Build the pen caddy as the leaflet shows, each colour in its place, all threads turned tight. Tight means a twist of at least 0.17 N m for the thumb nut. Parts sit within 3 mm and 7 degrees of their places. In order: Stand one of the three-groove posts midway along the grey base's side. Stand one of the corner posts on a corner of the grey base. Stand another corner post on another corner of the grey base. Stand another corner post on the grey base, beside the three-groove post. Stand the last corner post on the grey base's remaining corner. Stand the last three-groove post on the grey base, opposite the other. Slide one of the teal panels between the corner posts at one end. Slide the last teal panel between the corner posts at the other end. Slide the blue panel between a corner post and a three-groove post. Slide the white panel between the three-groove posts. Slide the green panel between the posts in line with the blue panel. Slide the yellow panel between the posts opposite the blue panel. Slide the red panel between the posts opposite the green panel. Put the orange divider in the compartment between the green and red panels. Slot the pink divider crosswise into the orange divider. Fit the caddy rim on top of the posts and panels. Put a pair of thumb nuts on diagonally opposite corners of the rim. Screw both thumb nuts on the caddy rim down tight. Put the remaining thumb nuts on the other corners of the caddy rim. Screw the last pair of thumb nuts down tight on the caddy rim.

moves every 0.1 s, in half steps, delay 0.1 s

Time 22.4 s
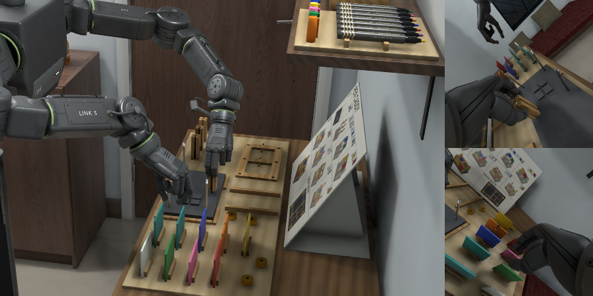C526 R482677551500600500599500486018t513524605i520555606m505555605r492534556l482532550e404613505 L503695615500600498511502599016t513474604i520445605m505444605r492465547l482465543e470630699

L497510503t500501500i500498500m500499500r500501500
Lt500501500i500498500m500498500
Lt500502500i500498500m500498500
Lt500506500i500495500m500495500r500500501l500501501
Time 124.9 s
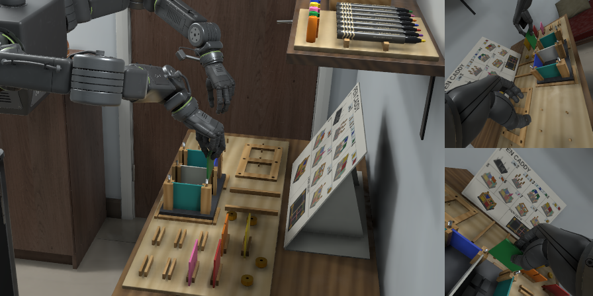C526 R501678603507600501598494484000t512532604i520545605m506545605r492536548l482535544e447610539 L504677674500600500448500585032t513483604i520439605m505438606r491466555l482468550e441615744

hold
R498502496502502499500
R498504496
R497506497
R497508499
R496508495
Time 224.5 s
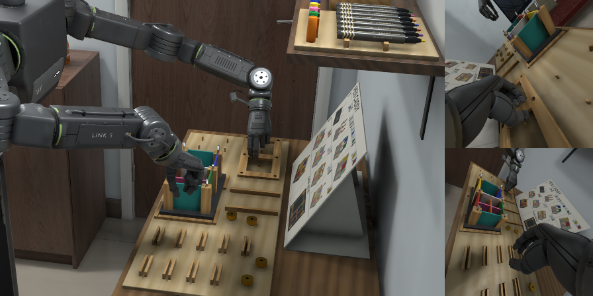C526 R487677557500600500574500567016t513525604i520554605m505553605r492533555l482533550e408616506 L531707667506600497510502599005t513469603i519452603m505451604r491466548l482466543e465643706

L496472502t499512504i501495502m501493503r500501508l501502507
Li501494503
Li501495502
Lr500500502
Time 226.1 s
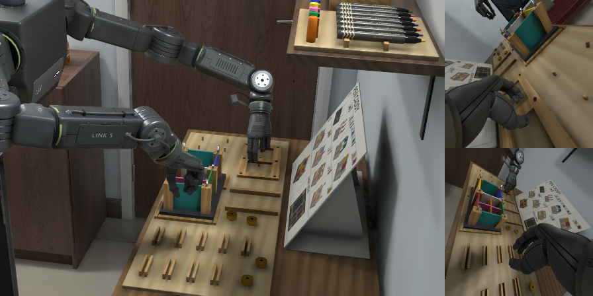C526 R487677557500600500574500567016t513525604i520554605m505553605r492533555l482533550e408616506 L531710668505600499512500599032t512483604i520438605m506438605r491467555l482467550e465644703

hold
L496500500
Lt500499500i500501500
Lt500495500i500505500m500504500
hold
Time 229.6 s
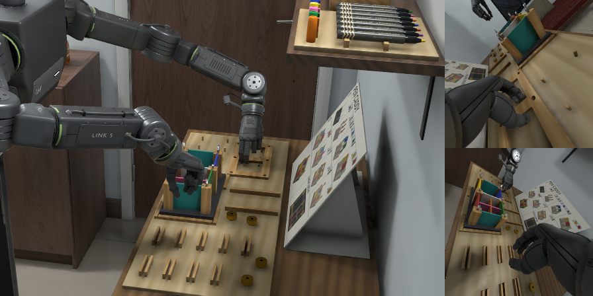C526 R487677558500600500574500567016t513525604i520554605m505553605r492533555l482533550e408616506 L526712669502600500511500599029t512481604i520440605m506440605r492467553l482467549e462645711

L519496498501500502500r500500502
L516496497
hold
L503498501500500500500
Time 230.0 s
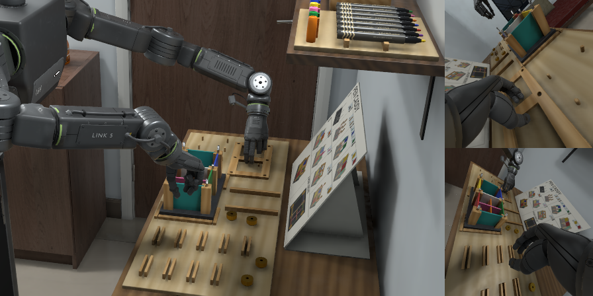C526 R487677557500600500574500567016t513525604i520554605m505553605r492533555l482533550e408616506 L529712668501600500512500599029t512481604i520440605m506440605r492467555l482467550e464645704

L498498501r500499500
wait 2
Lt501499500i500501500m500501500
L497500499t501498500
Lt501492498i500504499m499504499r500500499l500500499
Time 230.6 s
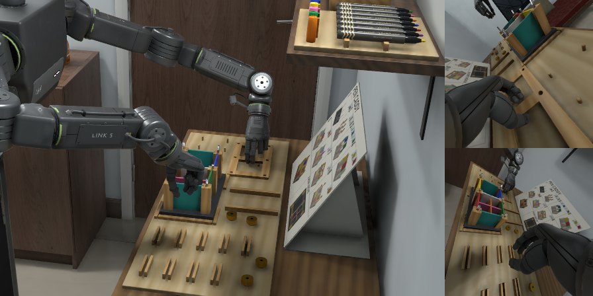C526 R487677557500600500574500567016t513525604i520554605m505553605r492533555l482533550e408616506 L529712668501600500511500599029t512481604i520440605m506440605r492466555l483467550e465645703

L498502501t500499500i500501500m500501500r499500500l499500500
L496502502t500493499i500503500m500503500r500500499l500500499
L496504502t501487497i499506499m500506498r500500498l500500498
Lt502481494i499510498m499509497
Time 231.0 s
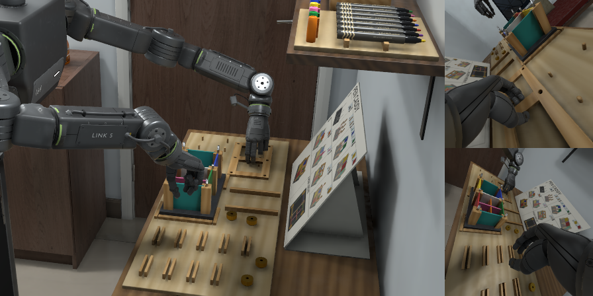C526 R487677557500600500574500567016t513525604i520554605m505553605r492533555l482533550e408616506 L530712668501600500512500599022t513477604i520442605m505442605r492466555l482467550e465645702

Lt500504501i500501500m500500501r500500501l500500501
Lt499506501
Lt499506501
Lt500499500m500502500
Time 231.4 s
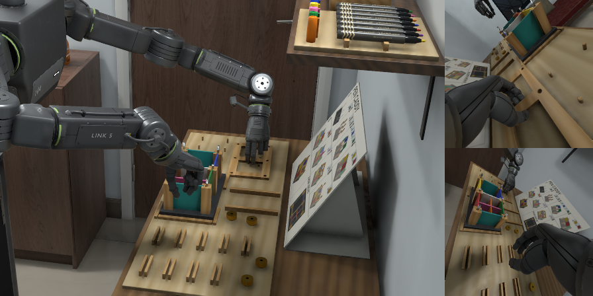C526 R487677557500600500574500567016t513525604i520554605m505553605r492533555l482533550e408616506 L530712668501600500512500599021t513476604i520443605m505443605r492466554l482467549e465645701

Lt501489498i500505499m500505498r500500499l500500499
Lt502482495i499508498m500509497r500500497l501500498
Lt502480493i499510497m500509496
Li499511497m499510496l501499498
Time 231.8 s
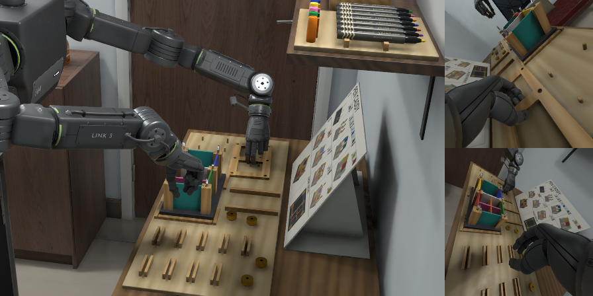C526 R487677557500600500574500567016t513525604i520554605m505553605r492533555l482533550e408616506 L530712668501600500512500599018t513474604i520443605m506444605r492466553l482467548e465645701

Lr500500498l501500498
Lt501483494r500500498l500500498
Lr500500498l500500498
hold
Lr500500498l500499498
hold
L496504502498500501500
L497504503496500502500r500499499l500499499
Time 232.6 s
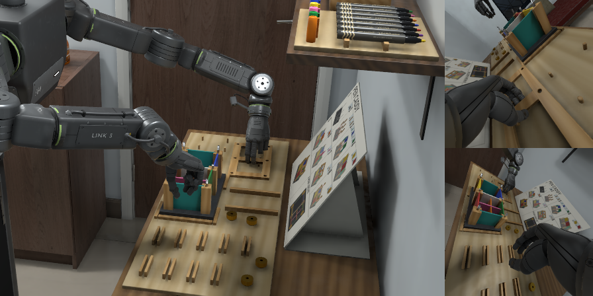C526 R487677557500600500574500567016t513525604i520554605m505553605r492533555l482533550e408616506 L530712668501600500511500599017t513474604i520444605m505444605r492466549l482466544e465645701

L497506503495500502500
L497508503493500503500
L495510504493500503500
Li498511497r499499499
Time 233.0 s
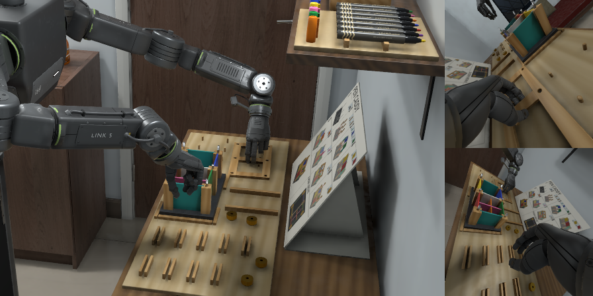C526 R487677557500600500574500567016t513525604i520554605m505553605r492533555l482533550e408616506 L530712668500600497511503599017t513473604i520444605m505444605r492465548l482465543e466645698

L495510502
hold
hold
L495506502
L495504502
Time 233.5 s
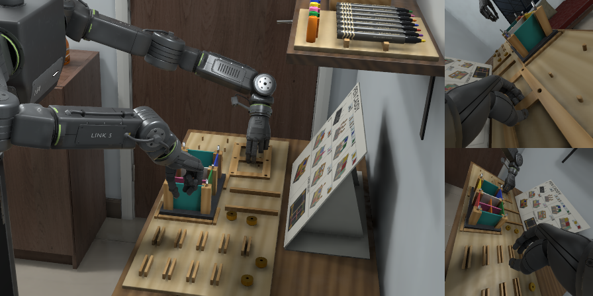C526 R487677557500600500574500567016t513525604i520554605m505553605r492533555l482533550e408616506 L530712668499600495511505599016t513473603i520444605m505444605r491465547l482465543e467645695

L495500502
L495496502
L495490502
L495484502
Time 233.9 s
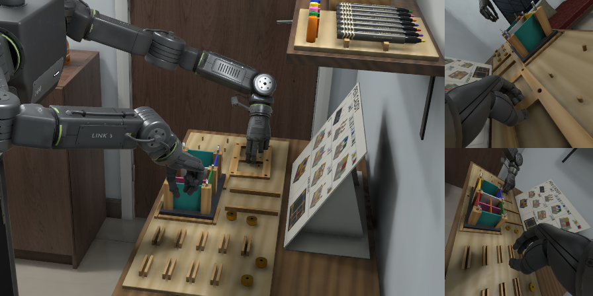C526 R487677557500600500574500567016t513525604i520554605m505553605r492533555l482533550e408616506 L530712668499600495512505599017t513473603i520444605m505444605r491465547l482465543e466646697

L494476501
L494472501
L496470500
L496468500
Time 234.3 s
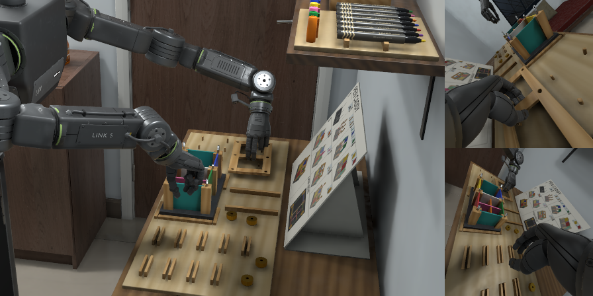C526 R487677557500600500574500567016t513525604i520554605m505553605r492533555l482533550e408616506 L530709668499600495511505599017t513474604i519444605m505444605r491465547l482465543e465645701

L497470499
L496472502
L496480502
hold
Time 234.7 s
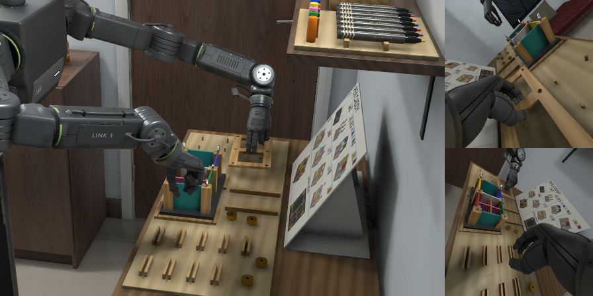C526 R487677557500600500574500567016t513525604i520554605m505553605r492533555l482533550e408616506 L530705668499600495511505599017t513474604i519444605m505444605r491465547l482465543e465643705

hold
hold
hold
L496474500e505484506
L496450500e504472518
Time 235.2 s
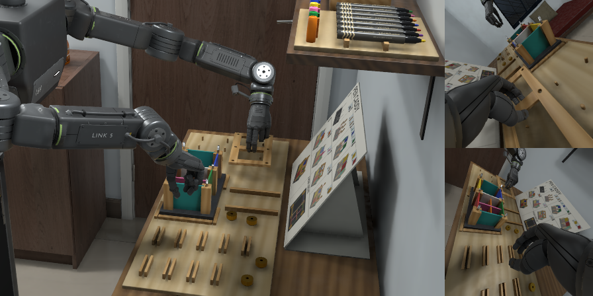C526 R487677557500600500574500567016t513525604i520554605m505553605r492533555l482533550e408616506 L530704668499600495511505599017t513474604i519444605m505444605r491465547l482465543e465642705

L496420500e502460530
L495404498e501456530
L487398486e500452533
L473408470501502502500t500483494r500499500e496460530
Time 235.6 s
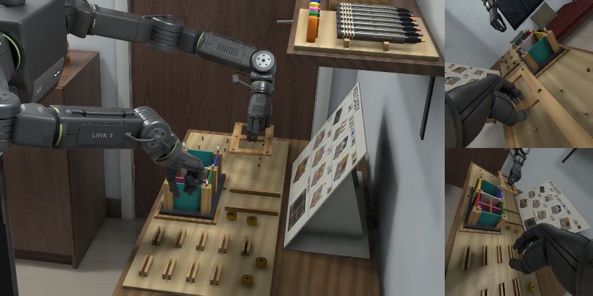C526 R487677558500600500574500567016t513525604i520554605m505553605r492533555l482533550e408616506 L530693668499600495511505599017t513474604i519444605m505444605r491465547l482465543e465637710

L457436449e493474527
L444464429e494490520
L434484413501502502500e491496515
L428494410e500500504
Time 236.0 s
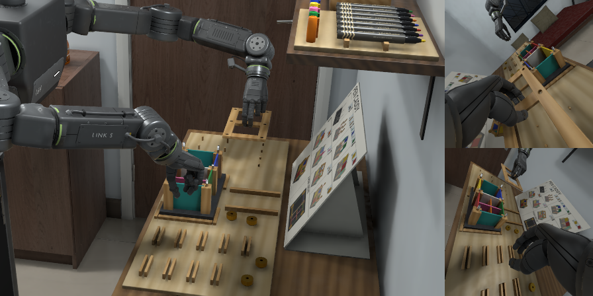C526 R487677558500600500574500567016t513525604i520554605m505553605r492533555l482533550e408616506 L526682663499600496512504599017t512474604i519445605m505444605r491464547l482465543e463631716

L427498408501504502500e501500497
L427500408e506504489
L427500408499502503500e508504483
L427500408499502503500e512500477
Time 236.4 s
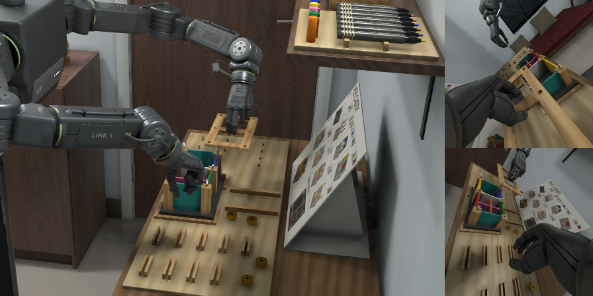C526 R487677557500600500574500567016t513525604i520554605m505553605r492533555l482533550e408616506 L515681648498600497513503599017t511474604i519445605m505444605r491464547l482465543e463631717

L429498407501502502500
L430498409501502502500
L431498411501502502500
L433500416501502502500t503482494
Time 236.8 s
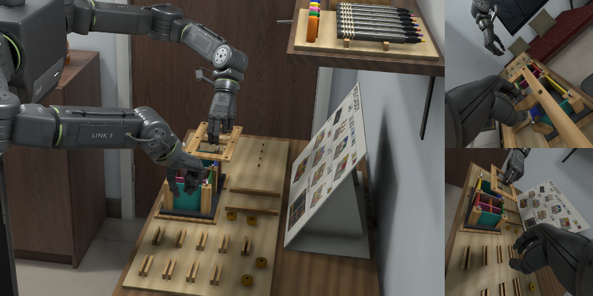C526 R487677557500600500574500567016t513525604i520554605m505553605r492533555l482533550e408616506 L502681630497600498514503599017t511474604i519445605m505444605r491464547l482465543e465631713

L444506431
L460512450
L477512473498502501500
hold
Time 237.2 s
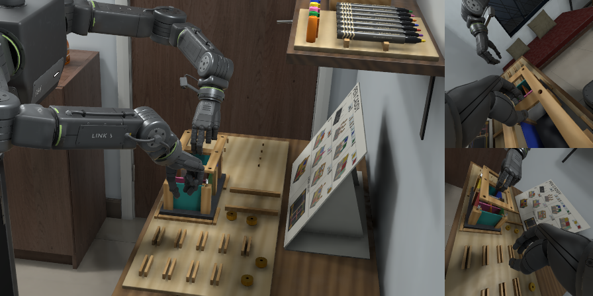C526 R487677557500600500574500567016t513525604i520554605m505553605r492533555l482533550e408616506 L493682618496600499515502599017t512474604i519445605m505445605r491464547l482465543e467631707

hold
hold
hold
hold
hold
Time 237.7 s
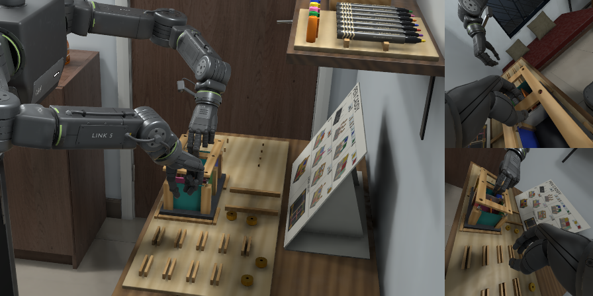C526 R487677557500600500574500567016t513525604i520554605m505553605r492533555l482533550e408616506 L492683616496600498516503599017t512474604i519445605m505445605r491464547l482465543e467632706

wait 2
L498504505502496495500
L498508505503494492500
L497508503
hold
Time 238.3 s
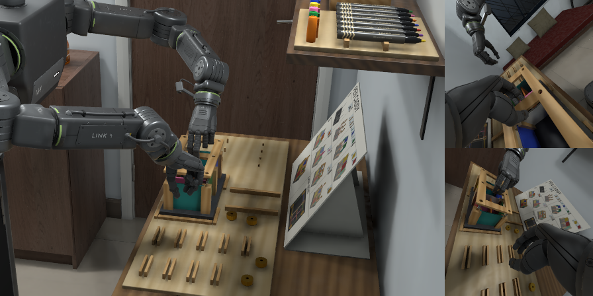C526 R487677557500600500574500567016t513525604i520554605m505553605r492533555l482533550e408616506 L492684617498600499514501599017t512474604i519445605m505445605r491464547l482465543e467632707

hold
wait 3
L496500502499500498500
L496504502m500509497e501498497
L496510502e501500497
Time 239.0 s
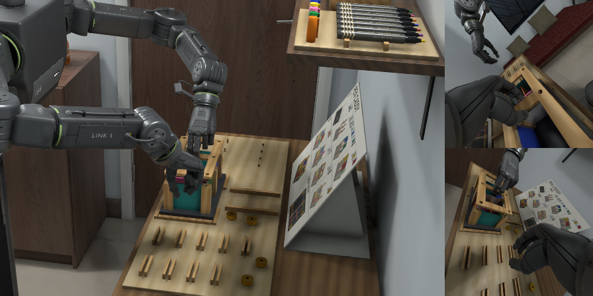C526 R487677557500600500574500567016t513525604i520554605m505553605r492533555l482533550e408616506 L492685617499600499514501599017t512474604i519445605m505445605r491464547l482465543e467632707

L498512501
L498514501
L498514501
L498512501
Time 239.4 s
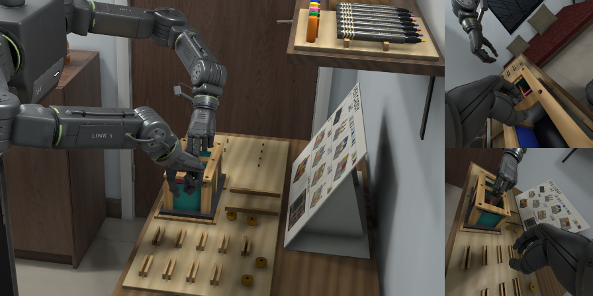C526 R487677557500600500574500567016t513525604i520554605m505553605r492533555l482533550e408616506 L492687617500600499514501599017t512474604i519445605m505445605r491464547l482465543e467632707

L497508503
hold
hold
hold
